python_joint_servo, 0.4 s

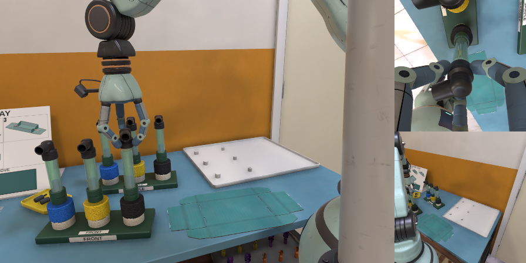R joints -38 24 99 -3 53 108, 387 309 236, -2 0 -100, 37 -93 -1, 28, tips 0 -22 146, 19 12 146, -19 11 147. Torso joints 307. Base. Camera -154 449 406, 82 -50 -28, -53 -85 -3
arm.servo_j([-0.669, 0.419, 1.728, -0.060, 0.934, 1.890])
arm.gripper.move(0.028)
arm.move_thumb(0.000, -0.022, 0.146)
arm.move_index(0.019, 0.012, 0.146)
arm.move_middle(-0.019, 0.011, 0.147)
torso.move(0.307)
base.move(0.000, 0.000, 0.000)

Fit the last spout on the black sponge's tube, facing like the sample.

arm.servo_j([-0.668, 0.432, 1.731, -0.060, 0.917, 1.890])
arm.gripper.move(0.012)
arm.move_thumb(0.000, -0.013, 0.143)
arm.move_index(0.009, 0.006, 0.142)
arm.move_middle(-0.007, 0.004, 0.142)
